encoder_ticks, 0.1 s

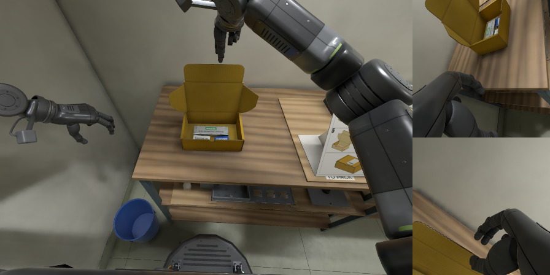R joints 91 14 -65 79 45 -90 55, 609 -23 1145, 14 0 -99, 99 1 14, 26, tips 15 27 124, 24 67 126, 6 67 125, -10 40 66, -21 39 60. L joints 107 84 -113 107 108 -49 -42, 420 368 968, 9 6 -99, -58 82 0, 66, tips 15 -6 124, 24 -87 125, 7 -87 126, -10 -40 66, -22 -39 59. Torso joints 318. Base. Head 2 50. Camera 80 5 1402, 62 2 -79, 3 -100 0
3083,2203,1304,2948,2564,1023,2674,26,15,27,124,24,67,126,6,67,125,-10,40,66,-21,39,60,3268,3006,762,3270,3278,1491,1572,66,15,-6,124,24,-87,125,7,-87,126,-10,-40,66,-22,-39,59,318,0,0,2048,2067,2622

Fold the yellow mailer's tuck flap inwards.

3071,2206,1300,2950,2557,1033,2676,26,15,26,124,24,68,126,6,67,126,-10,40,67,-21,39,60,3268,3005,762,3270,3278,1491,1572,66,16,-6,124,24,-87,125,7,-87,126,-10,-40,66,-21,-39,59,318,0,0,2048,2068,2622
